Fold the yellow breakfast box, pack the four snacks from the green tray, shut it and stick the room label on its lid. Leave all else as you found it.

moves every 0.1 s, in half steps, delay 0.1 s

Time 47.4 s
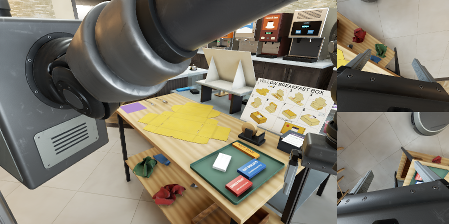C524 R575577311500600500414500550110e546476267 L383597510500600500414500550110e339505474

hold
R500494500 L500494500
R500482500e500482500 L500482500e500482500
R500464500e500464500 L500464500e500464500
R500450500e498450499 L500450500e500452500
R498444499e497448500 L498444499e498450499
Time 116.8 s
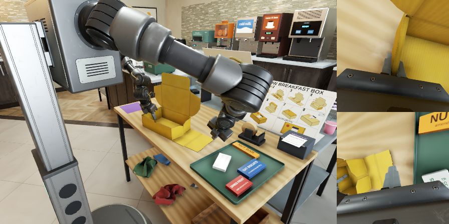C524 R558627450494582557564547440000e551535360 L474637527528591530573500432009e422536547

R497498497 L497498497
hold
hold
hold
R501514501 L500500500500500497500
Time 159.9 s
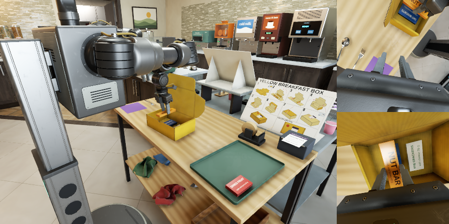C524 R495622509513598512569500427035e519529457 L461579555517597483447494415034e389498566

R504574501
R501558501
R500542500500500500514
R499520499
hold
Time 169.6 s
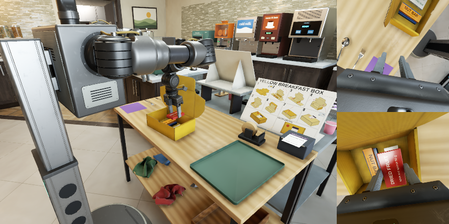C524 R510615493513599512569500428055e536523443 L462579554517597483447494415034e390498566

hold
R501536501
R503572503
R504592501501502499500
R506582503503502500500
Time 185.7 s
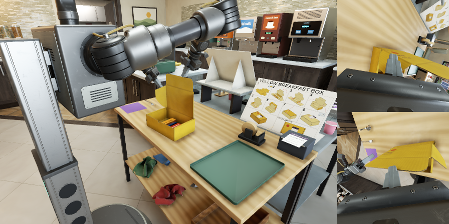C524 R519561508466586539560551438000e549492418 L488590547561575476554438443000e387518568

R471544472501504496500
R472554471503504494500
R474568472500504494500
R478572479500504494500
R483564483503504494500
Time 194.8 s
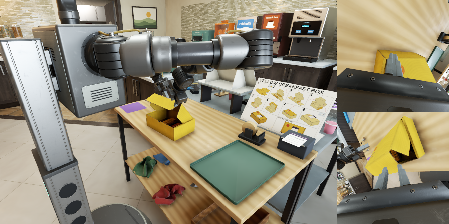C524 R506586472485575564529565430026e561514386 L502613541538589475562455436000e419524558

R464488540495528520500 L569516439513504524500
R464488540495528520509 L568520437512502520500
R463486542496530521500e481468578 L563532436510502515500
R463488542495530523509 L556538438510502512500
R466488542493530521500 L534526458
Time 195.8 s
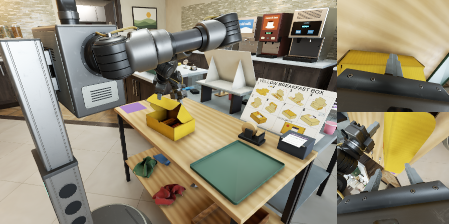C524 R489580492489577563470558424062e549502422 L520621523521596484567474430000e449527534

hold
hold
hold
R502514507 L493510496
R506530511 L487520490501500499500
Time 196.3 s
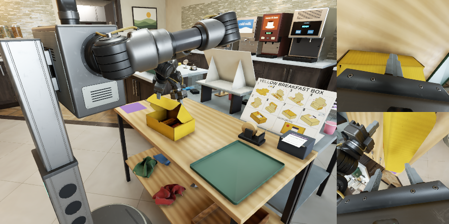C524 R489581492489576564470558425062e549502422 L520621523521596484567474430000e449527534

R512538511 L486526486
R513536510 L488524486
R510536510500502500500 L491516492
R509536511e503536500 L496506496
R509536511e503534497
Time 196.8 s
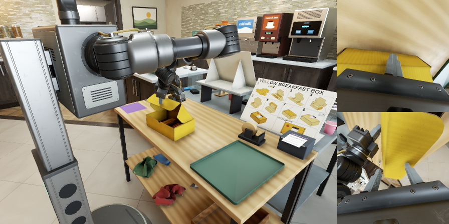C524 R492590495489577563469558425062e551513422 L518626520522596485567474430000e447530535

R509538511e504536496
R509540508e503540494 L500500500
R506540506e503542494
R503540503e501538496
R499538499e498538496
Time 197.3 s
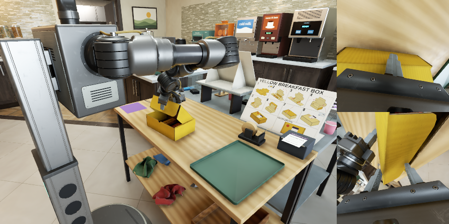C524 R493599496489577563469558425062e551522421 L518626520522596485566474430000e447530535

R496540496e501538496
R493540493e501538496
R493538493e498536496
R491540492e497540494
R490540490500500500500e498538493
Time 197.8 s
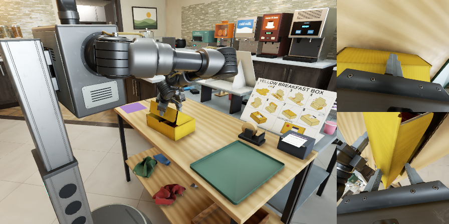C524 R492608495489576564469558425062e551529420 L518626520522596485566474430000e447530535

R491538489499502501508
R494524489497512509500
R497510489496522518516
R498500487495528523500
R495498487496528524506
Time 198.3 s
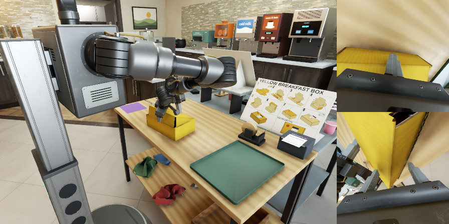C524 R490614492489576564454553429079e551537417 L518626520522596485566474430000e447530535

R495504487496524521500
R494512489498520517500
R497524492497512509500
R496536493
R498540496e494532492
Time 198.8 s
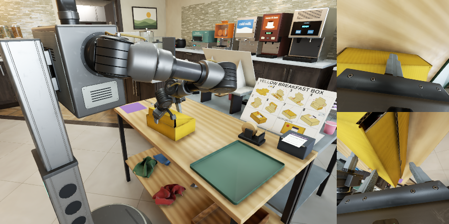C524 R489618490489576564439545435084e550543414 L518626520522596485566474430000e447530535

R497540497500500500500e494530492
R499536499
R499532499
R499522499
hold
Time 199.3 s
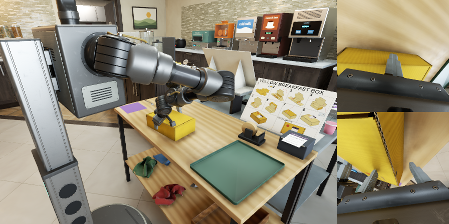C524 R488625489489576564439546435084e549549412 L518626520522596485566474430000e447530535

hold
R498460496
R498420493499500501496e513430521 L499494501
R510402487501502496500e517412519 L493464516503500500500
R521422473503506491485e518424504 L485432530504500498510
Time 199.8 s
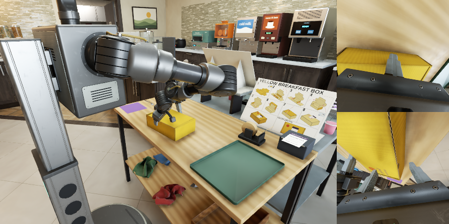C524 R489614488490576564439546436080e551540414 L517624521522596485566474430000e447529536

R541446454505510486500 L473424537506500497506
R561468436507514481489 L456438535507500498509e455446548
R576482426508516477500 L436462533510500498500e445454552
R579486423508516474489 L420480532513498498514
R577488425508516474500 L410492531513498498500
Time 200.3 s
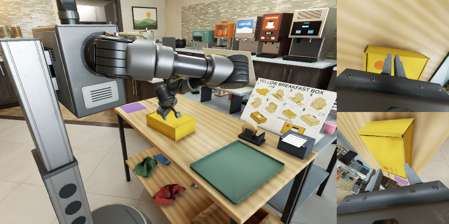C524 R504605473510572568441560446047e557535398 L505611530524597493566478428016e434516549

R572488430508516477489 L409494529513498501506
R569492436508514480500e465602307 L414496526513498501500
R568494443507512481500 L424498522510498501500
R571492449507512481500 L435498519508500500500
R579492451507512481500 L459498514506500500500
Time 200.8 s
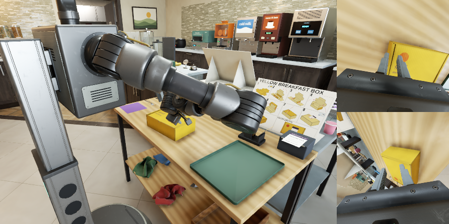C524 R521604457529565570446572456036e549556357 L485610536525597503567485427022e419513558

R594494448508512480500
R605498451508512480500
R609502452508512483500
R608502459507510484500e495458451
R605504459507510484500e499456460
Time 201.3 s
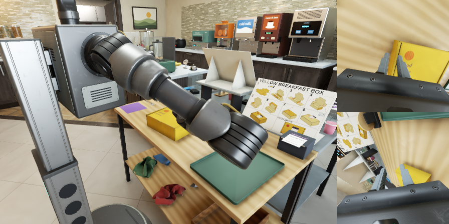C524 R542604446544557569453580464036e541557337 L483609537524597504567486427022e418512559

R604504461507510484500
R604506458505510486500
R602504456505510486500
R604506455505512486500
R602506456505510486500
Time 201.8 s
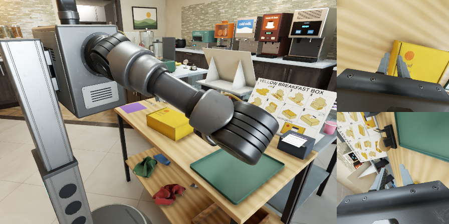C524 R571605434557547567461588472036e540547328 L483610537524597504567486427022e418512559

R604504458505510486500
R602504456505510486500
R602506456505510486500
R602504456505510486500
R601506458504510484500
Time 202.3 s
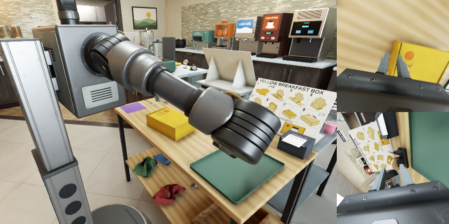C524 R597607424568536564471593479036e539546327 L483610537524597504567486427022e418512559

R599506459504512484500
R600508465504510487500
R593516484504508490500e511530538
R588526506503506491500
R580540532
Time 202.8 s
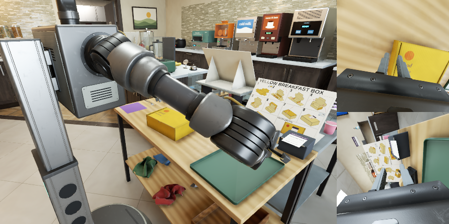C524 R621610418575526560479597484036e541553335 L483609537524597504567486427022e418512559

R570544545
R545530537
R516512518
R500500503
hold
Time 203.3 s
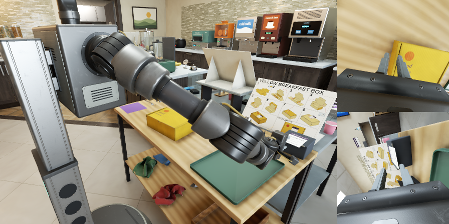C524 R631616424576526560480597484036e543561346 L483610537524597504567486427022e418512559

hold
R514510511500500500497
R529520519
R533524523
R533522520500502500500
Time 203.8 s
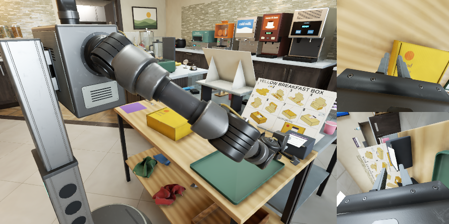C524 R635619427576525560480597484033e543565352 L483610537524597504567486427022e418512559

R530514520
R526508519
R525504521
R523504519
R514502511
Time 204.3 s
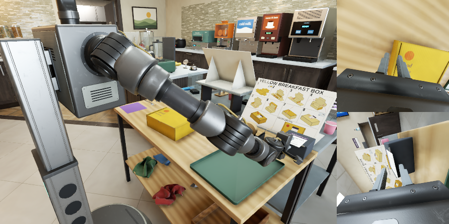C524 R642622432576525560480597485033e544568364 L483610537524597504567486427022e418512559

hold
R500500500
R500498500500500500467
hold
hold
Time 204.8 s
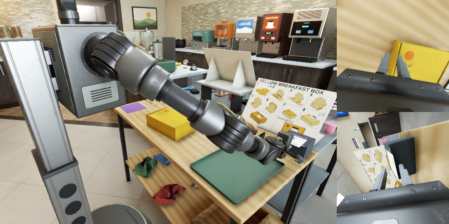C524 R643622432576525559480597484019e544568365 L483610537524597504567486427022e418512559

hold
hold
hold
hold
hold
R499490499
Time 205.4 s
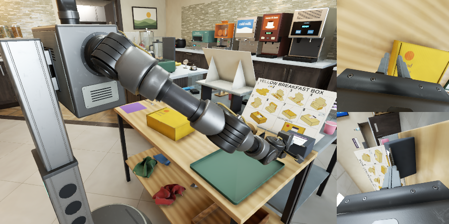C524 R643622432576525559480597484000e544568366 L483610537524597504567486427022e418512559

R494476494
R481462485
R465454473
R454448464
R449446460
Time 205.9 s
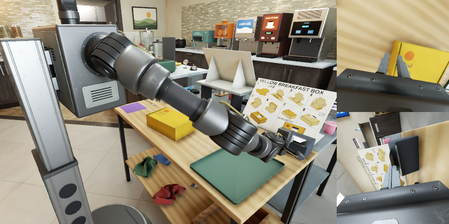C524 R639614429577526559480597484000e545561351 L483610537524597504567486427022e418512559

R448446459e495442418
R448446462
R445446465
R443452470
R437462482
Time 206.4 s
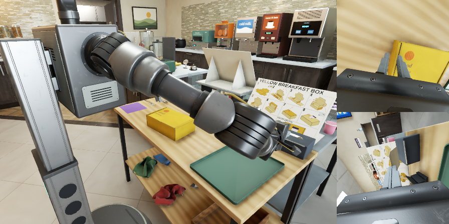C524 R625601419576526559480597484000e543547332 L483610537524597504567486427022e418512559

R428472498500498500500
R417486518
R409494532500496500500
R405502542
R402506545
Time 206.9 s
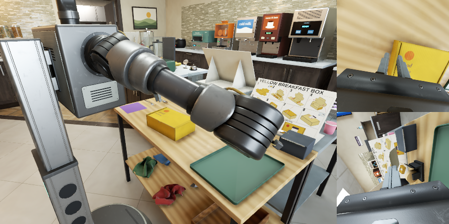C524 R605596422575526560480597484000e540545327 L483610537524597504567486427022e418512559

R401506546501498499500
R401506546501496499500
R401506546500496500500e492554526
R401506546
R401506546500498500500
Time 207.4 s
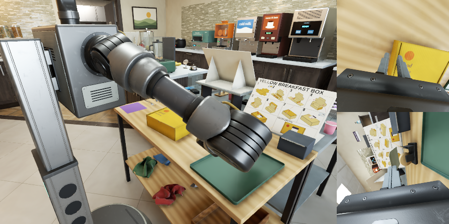C524 R580598433574526562480597483000e538558332 L483610537524597504567486427022e418512559

R401506546501496499500
R401504546
R401506546500498500500
R402506548500498500500e422610553
R404506552e392616549
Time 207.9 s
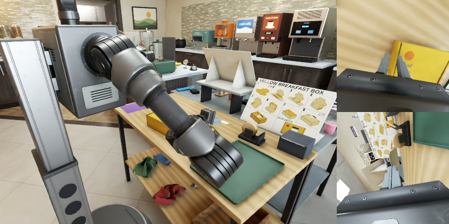C524 R555599444572526564480596483000e525582344 L483610537524597504567486427022e418512559

R408506556501498499500e365618551
R412508560e354606557
R417508564e369584571
R418508571500498500500e376564578
R423508575e385550578
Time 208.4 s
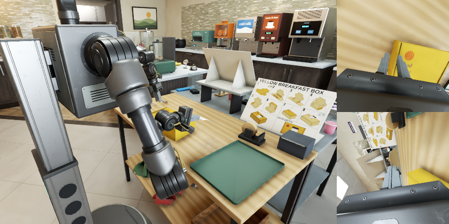C524 R535601458571526565480597483000e498603356 L483609537524597504567486427022e418512559

R424510577500498500500
R421510577
R421510577501498499500
R424508577
R424510577500496500500
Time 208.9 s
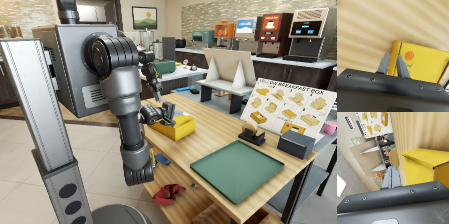C524 R514603478571525566481597483000e469612380 L483610537524597504567486427022e418512559

R423510578e444496574
R428508573
R455504548
R479502519
hold
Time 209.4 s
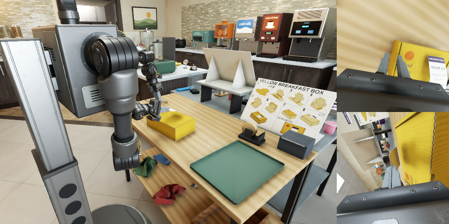C524 R498605495570526567481597482000e459611393 L482610537524597504567486427022e418512559

hold
hold
hold
R500510500
R500520500 L504500496
